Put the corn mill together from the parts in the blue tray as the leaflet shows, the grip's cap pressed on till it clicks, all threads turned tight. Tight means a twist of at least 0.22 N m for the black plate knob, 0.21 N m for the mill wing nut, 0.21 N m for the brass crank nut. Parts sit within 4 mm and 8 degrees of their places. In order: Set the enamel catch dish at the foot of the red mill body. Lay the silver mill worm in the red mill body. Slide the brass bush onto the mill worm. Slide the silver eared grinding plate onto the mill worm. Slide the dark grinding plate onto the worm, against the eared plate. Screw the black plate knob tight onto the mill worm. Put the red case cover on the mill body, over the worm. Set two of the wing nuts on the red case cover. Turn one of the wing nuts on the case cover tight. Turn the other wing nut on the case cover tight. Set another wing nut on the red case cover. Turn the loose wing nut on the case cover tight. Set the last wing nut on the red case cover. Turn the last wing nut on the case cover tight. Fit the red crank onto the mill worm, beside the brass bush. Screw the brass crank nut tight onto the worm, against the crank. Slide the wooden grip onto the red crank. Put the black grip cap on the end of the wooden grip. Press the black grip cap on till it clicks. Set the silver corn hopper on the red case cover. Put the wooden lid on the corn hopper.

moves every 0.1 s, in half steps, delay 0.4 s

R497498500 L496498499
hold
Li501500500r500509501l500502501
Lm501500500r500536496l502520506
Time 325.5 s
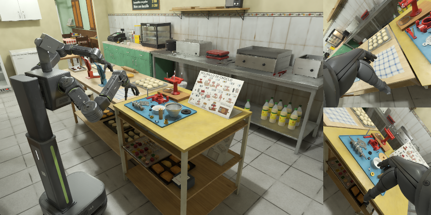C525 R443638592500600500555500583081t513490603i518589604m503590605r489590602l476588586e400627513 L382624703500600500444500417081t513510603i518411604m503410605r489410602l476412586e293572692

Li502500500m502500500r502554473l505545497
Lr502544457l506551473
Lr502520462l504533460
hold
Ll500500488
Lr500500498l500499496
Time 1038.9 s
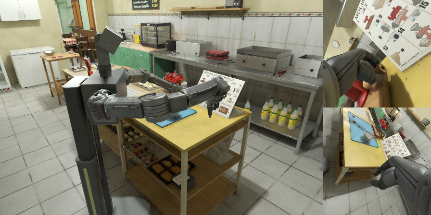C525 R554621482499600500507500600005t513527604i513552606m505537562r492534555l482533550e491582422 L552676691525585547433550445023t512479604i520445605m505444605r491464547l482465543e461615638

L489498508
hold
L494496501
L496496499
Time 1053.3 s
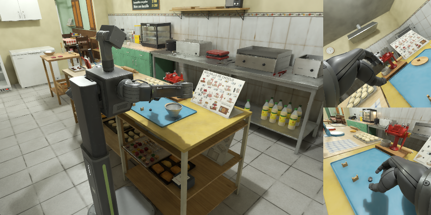C525 R476665632448580528544497590021t512516604i513563606m505537562r492534555l482533550e530610536 L413630687565575508429564471045t512490605i520432605m505432605r491466556l482468550e336638617

hold
hold
hold
R499500498500502500500
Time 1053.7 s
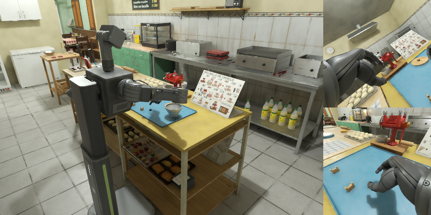C525 R477674642446577534554500584021t512516604i513563606m505537562r492534555l482533550e523622543 L413630687566575508430565471045t512490605i520432605m505432605r491466556l482468550e336638617

hold
hold
hold
hold
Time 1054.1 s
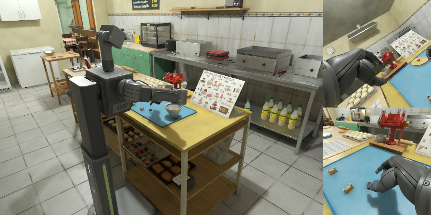C525 R477675643446577535555500584021t512516604i513563606m505537562r492534555l482533550e523622543 L413630687566575508430565471045t512490605i520432605m505432605r491466556l482468550e336638617

hold
R503500495
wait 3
R500498497
hold
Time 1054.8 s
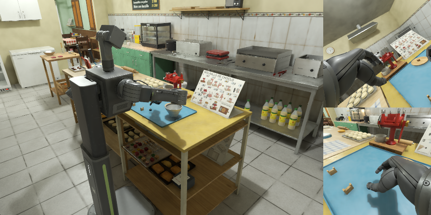C525 R477675643446577535555500583021t512516604i513563606m505537562r492534555l482533550e522623543 L413630687566575508430565471045t512490605i520432605m505432605r491466556l482468550e336638617

hold
R497506500
R493516501
R487532503
R483544507502500499500
R481550509
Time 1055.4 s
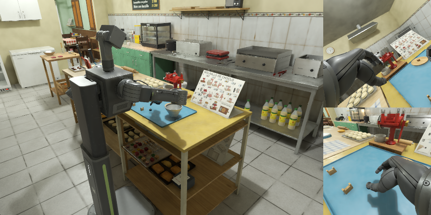C525 R477675643446577535555500583021t512516604i513563606m505537562r492534555l482533550e523623543 L413630687566575508430565471045t512490605i520432605m505432605r491466556l482468550e336638617

R484548509
R487540506e478526511
R491532502e482518510
R491522502
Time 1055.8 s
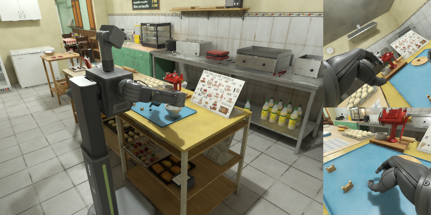C525 R475681644447577535555500583021t512516604i513563606m505537562r492534555l482533550e520626544 L413630687566575508430565471045t512490605i520432605m505432605r491466556l482468550e336638617

R494516500
R496510498
hold
hold
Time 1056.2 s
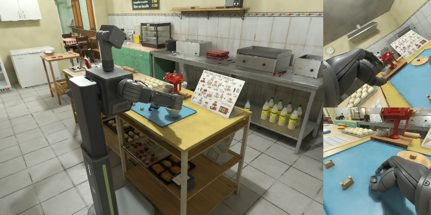C525 R473687645447577536555500583021t512516604i513563606m505537562r492534555l482533550e517631546 L413630687566575508430565471045t512490605i520432605m505432605r491466556l482468550e336638617

Rt500503500i500496500
Rt500505500i500494500
Rt500505500i500494500
Rt500505500i500493500
Rt500504500i500493500
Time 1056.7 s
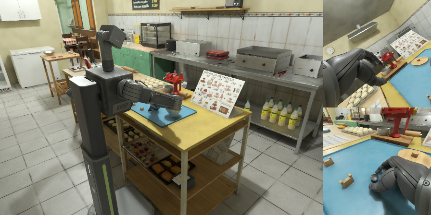C525 R473689646447577536555500583021t513516604i513563606m505537562r492534555l482533550e515633546 L413630687566575508430565471045t512490605i520432605m505432605r491466556l482468550e336638617

Rt499504500i500493500
Rt499501500i500497499
Rt500506498i501492497m500500499
Rt501511497i502488496m500500497r500500497l500500498
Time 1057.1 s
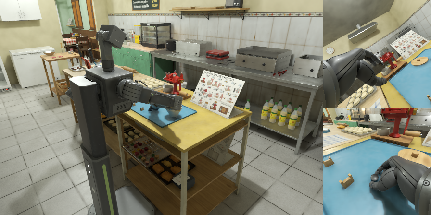C525 R473689646447577536555500583013t513521604i513556606m505537562r492534555l482533550e515633546 L413630687566575508430565471045t512490605i520432605m505432605r491466556l482468550e336638617

Rt501512496
Rt501508498i501494498m500500497
Rt501506499i501495499m500500497r500500498l500500498
Rr500500498
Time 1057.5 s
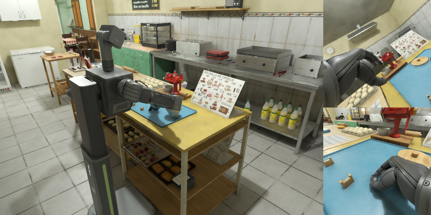C525 R473689646447577536555500583010t513522605i513552606m505537562r492534555l482533550e515633546 L413630687566575508430565471045t512490605i520432605m505432605r491466556l482468550e336638617

Rt500505499i501494498m500500497r500500498l500500498
Rl500501498
R499492498
R499482498r499501499
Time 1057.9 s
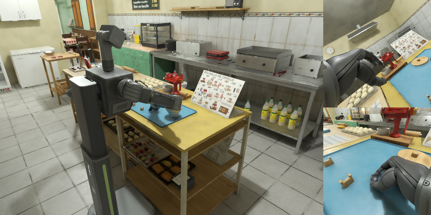C525 R473689646447577536555500583009t513523604i513552606m505537559r492534552l482533547e515633546 L413630687566575508430565471045t512490605i520432605m505432605r491466556l482468550e336638617

R500470497
R500460497
R500448497
R500442497
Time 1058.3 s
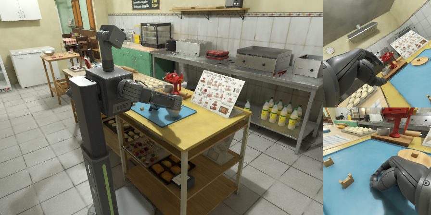C525 R473689646447577536555500583010t513522604i513552605m506537556r492534550l482534545e515633546 L413630687566575508430565471045t512490605i520432605m505432605r491466556l482468550e336638617

R500446497e515464505
R499460496e511470506
R497476497
hold
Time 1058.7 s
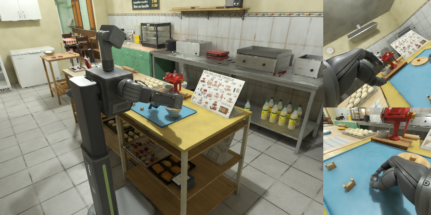C525 R473682646447577536556499583010t513522604i513552605m506537556r491535550l482534545e518628546 L413630687566575508430565471045t512490605i520432605m505432605r491466556l482468550e336638617

R500494497
Rt501506499i500495499
R500498497
hold
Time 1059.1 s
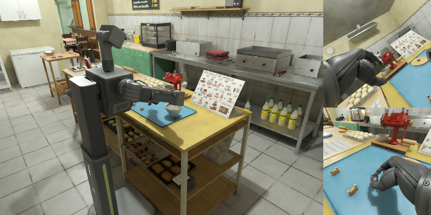C525 R473676646447577536556500583010t513522604i513552605m506537556r491535550l482534545e519625546 L413630687566575508430565471045t512490605i520432605m505432605r491466556l482468550e336638617

R500494497
R500482497
R500464497
R500442497
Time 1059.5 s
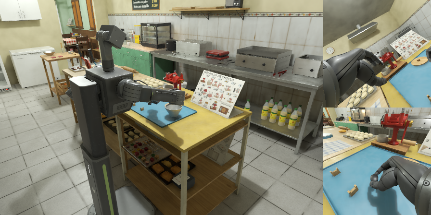C525 R473675646447577536555500583009t513523604i513553606m506537556r491535550l482534545e519624546 L413630687566575508430565471045t512490605i520432605m505432605r491466556l482468550e336638617

R499436498
R500444497e511462504
R499460496e507470505
hold
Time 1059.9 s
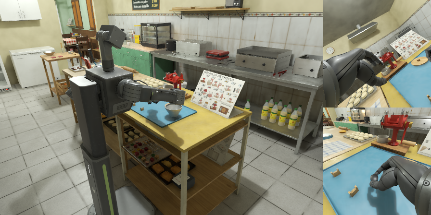C525 R473673646447577536556500583009t513523604i513553606m506537556r491535550l482534545e520623546 L413630687566575508430565471045t512490605i520432605m505432605r491466556l482468550e336638617

hold
hold
hold
B500500501
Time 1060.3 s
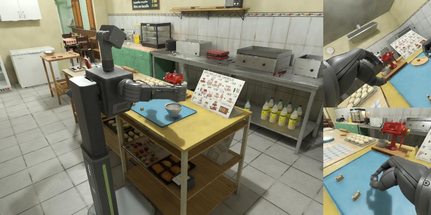C525 R473664646447577536556500583009t513523604i513553606m506537556r491535550l482534545e522617547 L413630687566575508430565471045t512490605i520432605m505432605r491466556l482468550e336638617

B497501509
R499498498 B493503524
B488505541
B484507554
B482508562
